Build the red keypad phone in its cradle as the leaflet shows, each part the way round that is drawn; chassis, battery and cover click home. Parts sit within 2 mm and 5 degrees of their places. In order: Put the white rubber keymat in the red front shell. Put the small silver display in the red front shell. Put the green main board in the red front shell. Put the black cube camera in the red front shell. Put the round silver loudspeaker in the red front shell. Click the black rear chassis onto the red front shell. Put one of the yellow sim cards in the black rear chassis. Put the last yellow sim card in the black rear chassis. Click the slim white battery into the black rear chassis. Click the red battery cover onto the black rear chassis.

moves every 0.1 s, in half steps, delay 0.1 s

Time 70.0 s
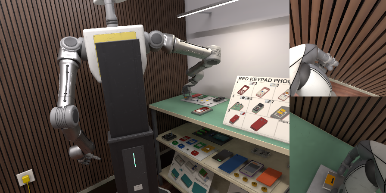C514 R582614642489599493449500586016t516528622i517574624m507547571r489544563e607523548 L392678533557566549581464454104t509510633i525388635m506387635r489387631e401567448

R501470488
R504462466
R507466432500498498500t500508498m500501499r500502499
R513478407502498496500
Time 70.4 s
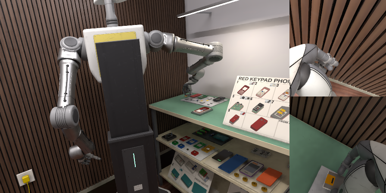C514 R583608638489599493449500586017t516528622i517574624m507548569r489545561e609518545 L392678533557566549581464454104t509510633i525388635m506387635r489387631e401567448

R513486397502500494500e517428435
R514494395
R514496395500500496500
R516498395500498496500
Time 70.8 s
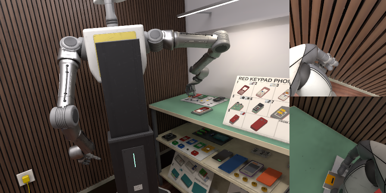C514 R587606617492600495449500586017t516528622i517574624m507549568r489547560e612504532 L392678533557566549581464454104t509510633i525388635m506387635r489387631e401567448

R514494395500498496500
R514496395500500496500e490476411
R514500395500500494500e476512382
R515504397502498494500e462542365
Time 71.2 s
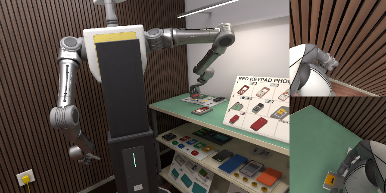C514 R590605595496600496448501586017t516528622i517574624m507549568r489547560e611495516 L392678533557566549581464454104t509510633i525388635m506387635r489387631e401567448

R517506399502500496500e448552362
R515510401500500496500e437556371
R515512403500500494500e426558380
R512516415e425558400
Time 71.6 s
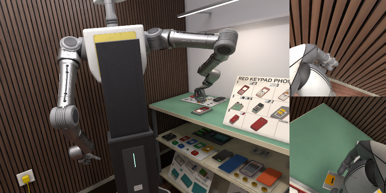C514 R594607574499600498448501585017t516528622i517574624m507549568r489547560e601505488 L392678533557566549581464454104t509510633i525388635m506387635r489387631e401567448

R507524436500500498500e437554431
R503528462t500507499i501491497e457548463
R501526486498500498500e473540484
R498518498e486528497
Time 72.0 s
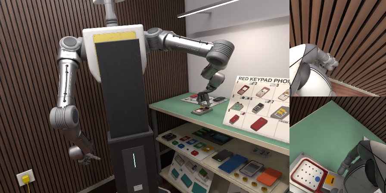C514 R595612562501600499448501585017t516528622i517574624m507549568r489547560e588516472 L392678533557566549581464454104t509510633i525388635m506387635r489387631e401567448

Re494512500
hold
hold
hold
hold
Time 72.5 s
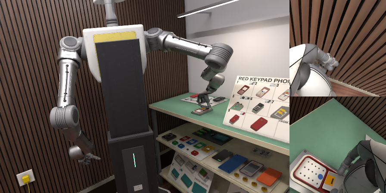C514 R595613562502600498448502585017t516528623i517574624m507549568r489547560e586520471 L392678533557566549581464454104t509510633i525388635m506387635r489387631e401567448

R498498504
hold
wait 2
R498500502496500502500e500508504
R500502502494500504500e500514506
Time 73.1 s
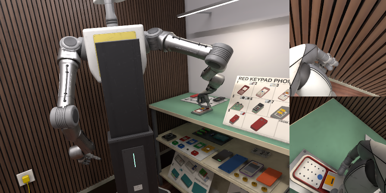C514 R595613562502600498448502585017t516528623i517574624m507549568r489547560e586520471 L392678533557566549581464454104t509510633i525388635m506387635r489387631e401567448

R500504502e496520506
R498508502e490524501
R496506502498500500500e486526499
Re484524497
